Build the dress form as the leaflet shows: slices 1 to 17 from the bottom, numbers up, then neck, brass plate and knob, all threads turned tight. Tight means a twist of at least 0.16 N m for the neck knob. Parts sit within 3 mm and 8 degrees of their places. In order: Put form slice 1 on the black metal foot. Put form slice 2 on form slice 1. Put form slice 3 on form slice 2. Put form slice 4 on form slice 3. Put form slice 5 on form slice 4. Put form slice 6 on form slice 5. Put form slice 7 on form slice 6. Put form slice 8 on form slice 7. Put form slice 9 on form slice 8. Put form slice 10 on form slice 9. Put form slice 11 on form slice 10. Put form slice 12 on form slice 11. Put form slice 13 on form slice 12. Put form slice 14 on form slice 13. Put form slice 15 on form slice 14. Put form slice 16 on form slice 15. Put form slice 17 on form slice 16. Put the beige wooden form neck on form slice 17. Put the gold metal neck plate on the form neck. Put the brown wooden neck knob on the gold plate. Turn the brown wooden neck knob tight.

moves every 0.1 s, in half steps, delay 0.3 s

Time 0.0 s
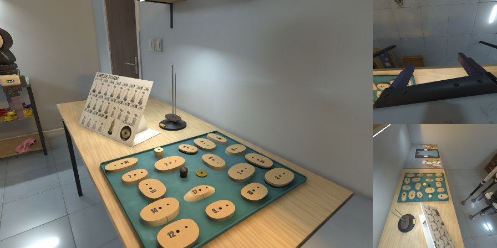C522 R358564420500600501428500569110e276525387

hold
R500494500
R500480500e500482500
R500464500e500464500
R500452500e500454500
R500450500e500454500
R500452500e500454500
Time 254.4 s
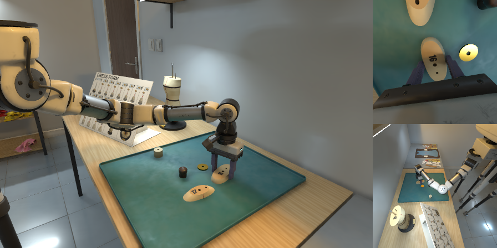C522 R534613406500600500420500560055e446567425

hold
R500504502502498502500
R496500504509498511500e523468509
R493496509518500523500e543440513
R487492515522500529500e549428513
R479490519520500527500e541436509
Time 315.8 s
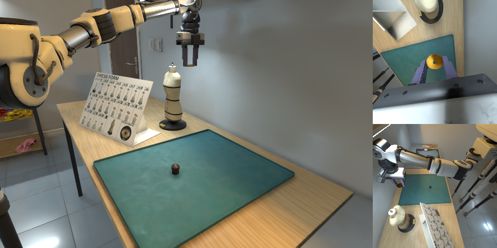C522 R504529484501600501581499558039e431495436

B501505500
B502513500
B502521500
B503528500
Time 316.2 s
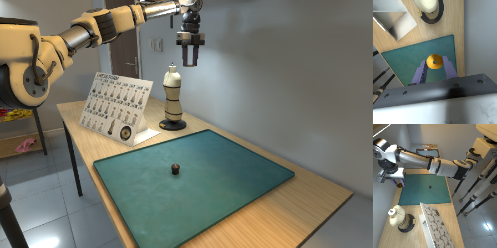C522 R504530484500600501581499558039e431495436

B504534500
B505536500
B505536500
B504534500
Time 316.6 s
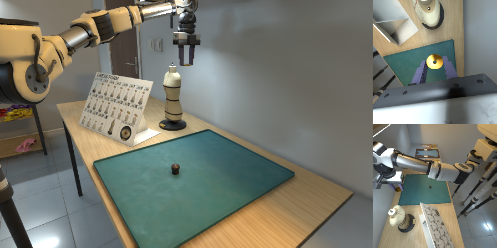C522 R499530494500600501581499558039e425495446

B503529500
B502522500
B502513500
hold
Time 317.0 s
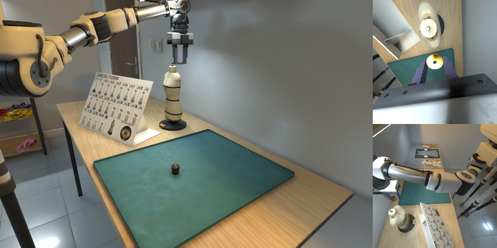C522 R491530508500600501581499558039e418495459

hold
hold
hold
hold
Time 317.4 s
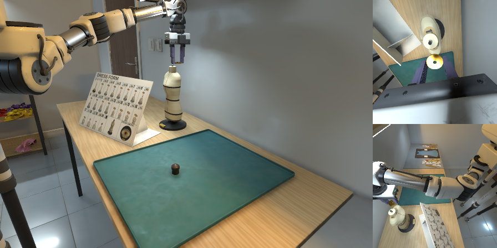C522 R490530510500600501581499558039e417495462

hold
hold
R491494513
R482490525
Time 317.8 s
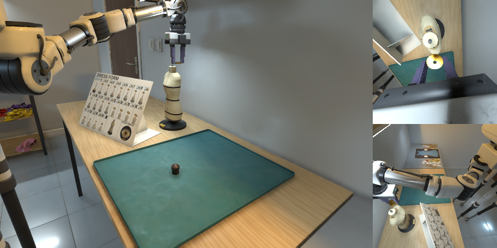C522 R490530510500600501581499558039e417495462

R476492534
R474498536
R478500530
R483500523
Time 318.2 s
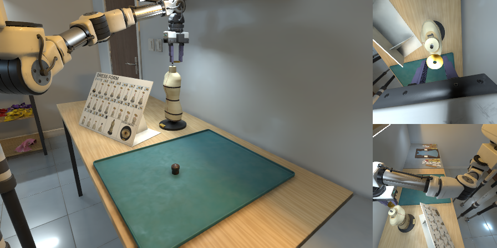C522 R487528515500600501581500558039e417495462

R491500513
hold
R500502502
R500506502
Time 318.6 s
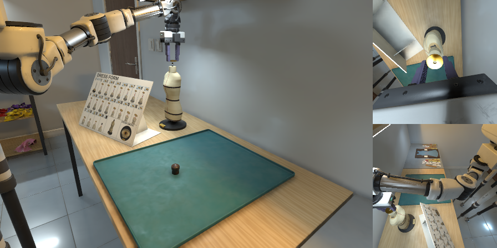C522 R483528520500600501581500558039e418495462

R500514500
R500518500
R500518500
R500514500
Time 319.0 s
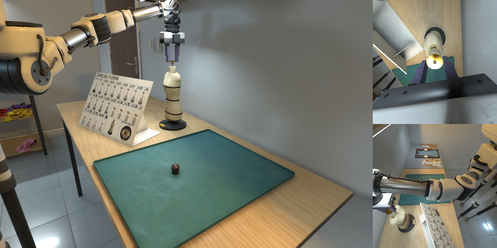C522 R483530520500600501581500558039e417496463

R500512500
R500510500e494498498
R500510500
R500512500
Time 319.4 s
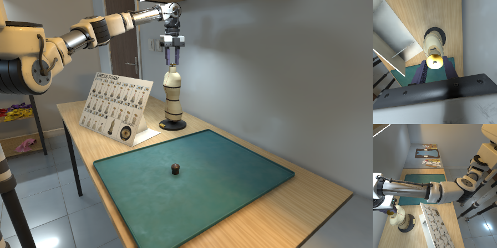C522 R483533520500600501581499558039e416498463

hold
hold
R500502500
R500494498
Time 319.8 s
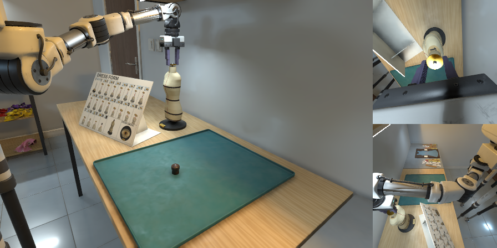C522 R483533520501600501581499558039e416497463

R500492498
hold
R500502500
R502506500
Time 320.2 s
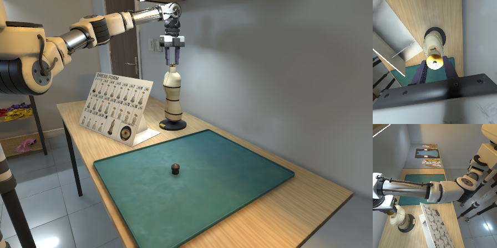C522 R483532520500600501581500558039e416497463

R500508500
R500508500
hold
hold
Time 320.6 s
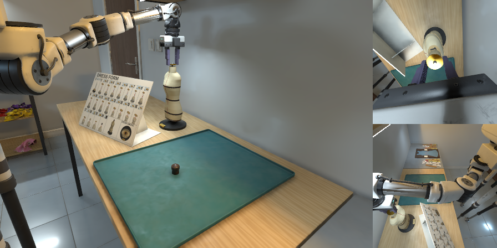C522 R483533520500600501581500558039e416497463

hold
R500502500
R500502500500500500516
R500502500
hold
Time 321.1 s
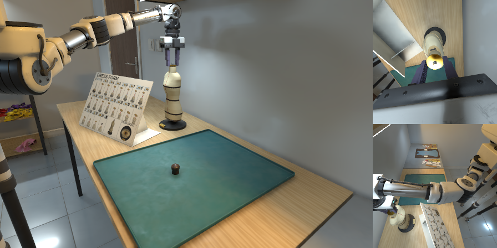C522 R483534520500600501581499558039e416498463

hold
R502500498
R507498491
R515496479
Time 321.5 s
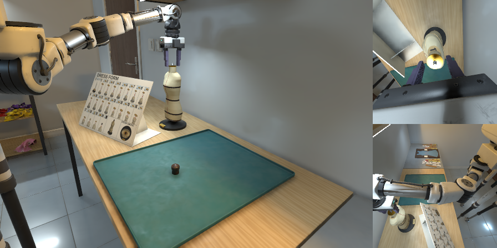C522 R483534520500600501581499558055e416498463

R527498458500498500500
R540504439500494500492e496494498
R553516420500486500500e500496500
R562526408498476500500e502504498
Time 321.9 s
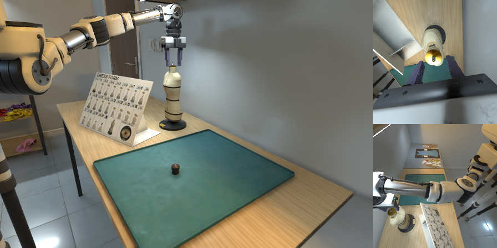C522 R487534515500600501581499559055e415498463

R564538402498468498500e510510501
R562550400498460498500e510516501
R555556398498454498500e514518503
R545562399498450498500e512518503
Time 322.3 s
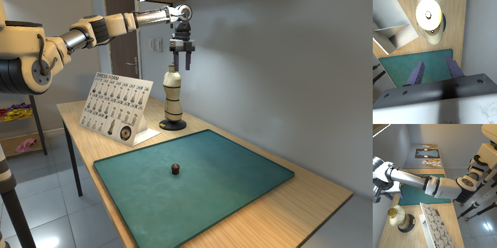C522 R499539496500600501570499571055e416498463

R531568400498446498500e506518504
R519572399498442500500e504518504
R503572400500438500500e496514504
R489574400500438500500e492514505
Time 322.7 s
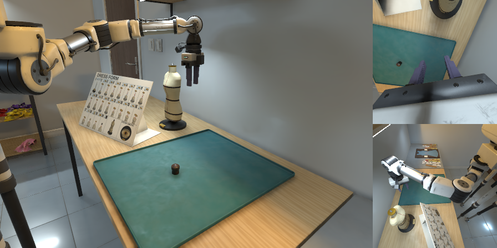C522 R509553474502600500540499592047e419502464

R480574405498438500500e492516505
R478572407498438500500e498510502
R476572409498436500500
R476570409498436502500
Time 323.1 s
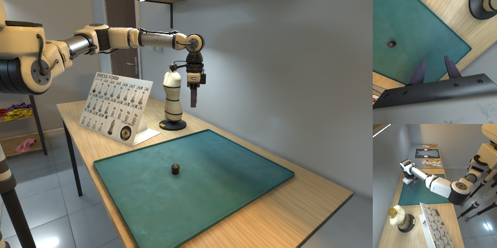C522 R508569453502600501496499600047e418505465

R474570410498438502500
R476568411500440500500e522516499
R477560421500446500500e526516496
R480550433498452502500e522520499
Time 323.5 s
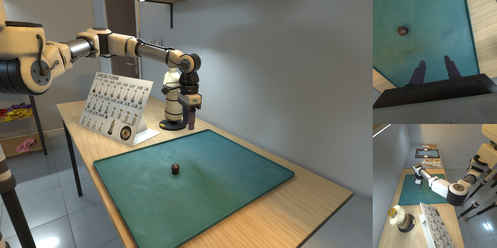C522 R503585433501600501451500587047e420508465

R484542445498462500500e524522496
R487534457498470500500e518514497
R492522470500480500500e512512499
R495512482500488500500e510510497
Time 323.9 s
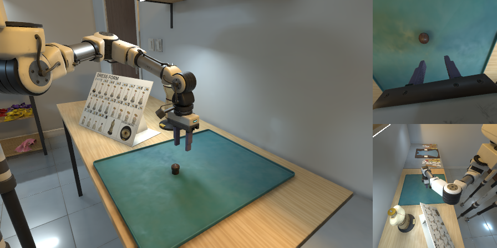C522 R499596418501600501424500565047e425512464

R497506492500494500500
hold
hold
R498504496
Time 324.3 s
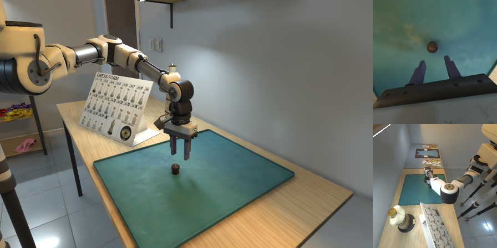C522 R498600414500600501417500556047e427514464

R493512490
R489524483
R484532477
R485538481
R489540487
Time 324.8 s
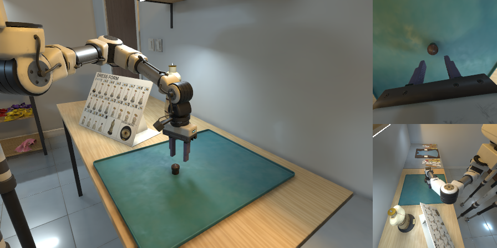C522 R497602412501600501417500556047e428516464

R493532492e506514500
R498520498
hold
R500504500
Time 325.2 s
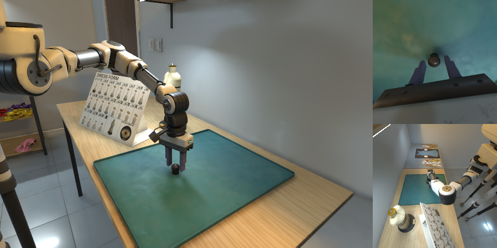C522 R494610409500600501418500557047e429520464

R500500500500500500478
hold
R500500500
hold
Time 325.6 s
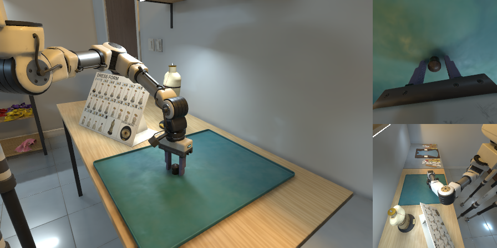C522 R494612409501600501417500557047e430521464

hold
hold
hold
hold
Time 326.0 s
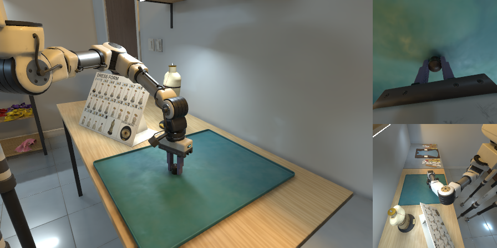C522 R494612409501600501417500557029e430521464

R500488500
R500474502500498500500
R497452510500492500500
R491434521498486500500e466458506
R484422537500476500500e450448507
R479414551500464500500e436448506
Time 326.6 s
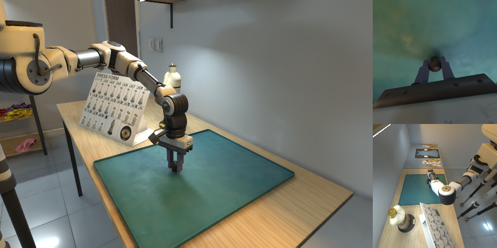C522 R494606409501600501416500554029e428518464

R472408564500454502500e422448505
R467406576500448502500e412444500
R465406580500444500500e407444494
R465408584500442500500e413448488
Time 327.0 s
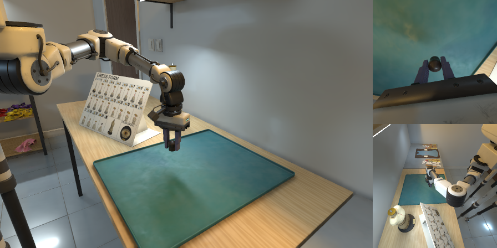C522 R489588420501600500405500532029e414506466

R466410586500440500500
R468412588500440500500e427486489
R468414592500440500500e437492488
R468418594498438500500e447486485
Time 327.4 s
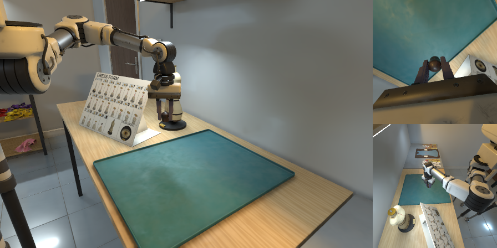C522 R481567438501600500401501489029e395495463

R468422596500438502500e457496491
R471430600500438502500e472500494
R473440606500438500500e481484489
R477446612502438500500e493472488
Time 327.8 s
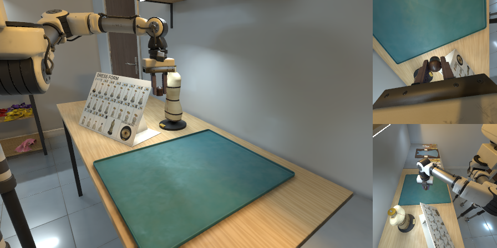C522 R474549458501600499416501446029e383494461

R480452618502438502500e510476493
R482460621502438502500e520482497
R486468621502440500500e530486502
R492472619502444500500e542492505
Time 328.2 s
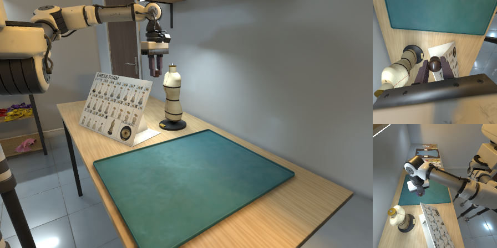C522 R469536482501600500450500413029e381490459

R497478606502450502500e553496509
R506482592502456502500e559500508
R515486573502466500500e561502508
R522492555502476500500e561504506
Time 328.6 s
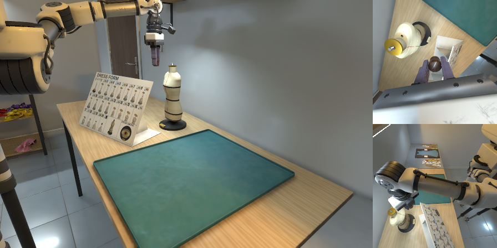C522 R466530507501600500490500400029e390488460

R526496530502488502500
R525498512
R516500503
hold
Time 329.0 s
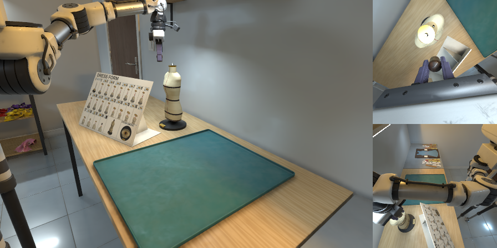C522 R470527519501600500510500400029e402489461

hold
hold
R514500503
R528500504
R540502503
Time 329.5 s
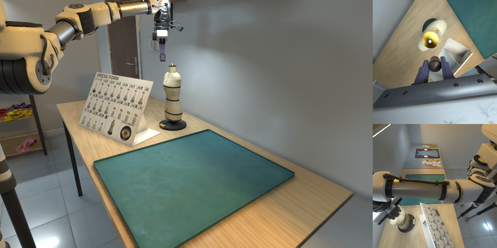C522 R472527519500600501510501400029e404489461

R544502503
R538500503
R526500502
R514500503
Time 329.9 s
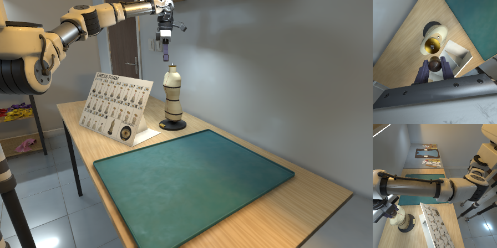C522 R478527520500600501509501400029e413490461

hold
hold
hold
hold
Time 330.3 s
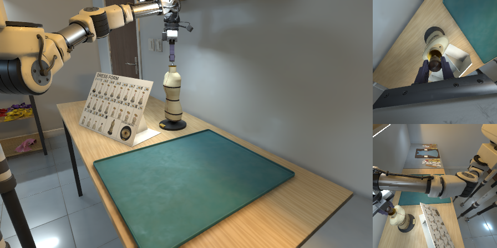C522 R483527520500600501510501400029e418491461

R502502498
R502506498
R500508500
R498508500500498498500
R500506500
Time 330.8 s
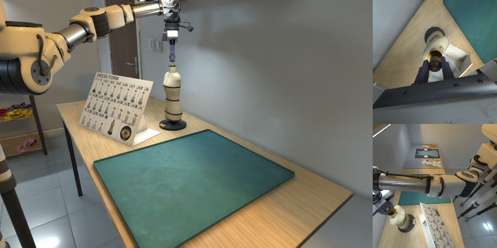C522 R483528520500600501509501400029e418491461

R500502500500500500500
hold
hold
R500502500
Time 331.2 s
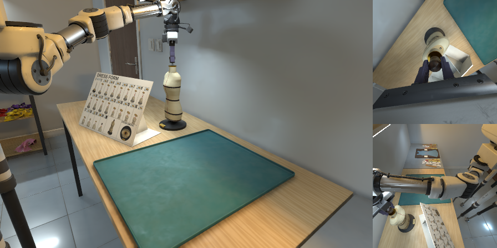C522 R483529520501600501510501401029e417492461

R500504500
R500506500
R500504500500508500500
R500502500500546500500e500498500
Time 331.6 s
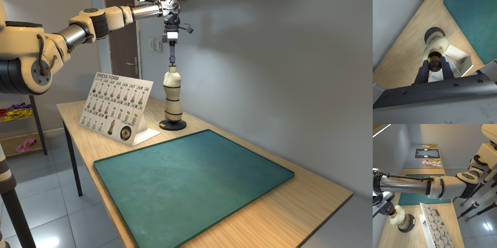C522 R483530520501600501510501400029e417492461

R500502500500588500500
R500500500500608500500
R500502500500612500500e502506502
R498500500500612500500
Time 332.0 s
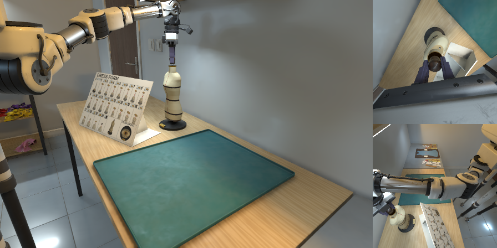C522 R483530520501600501476501403029e417493461

R498500500500612500500
R500500500500612500500e502504502
R500500500500612500500
R500500500500612500500
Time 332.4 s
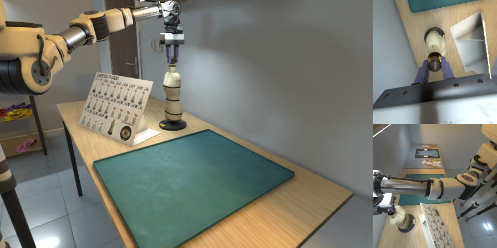C522 R483530520501600500412501452029e417495462

R498500500500614500500e500502500
R498500500500614500500
R498500500500612500500
R500500500500612500500e502502502
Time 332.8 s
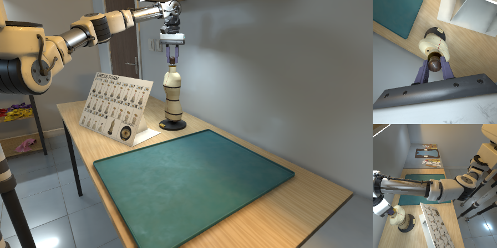C522 R483530520500600500406500533029e417495462

R500500500500612500500
R500500500500612500500
R500500500500614500500e498502500
R500500500500614500500
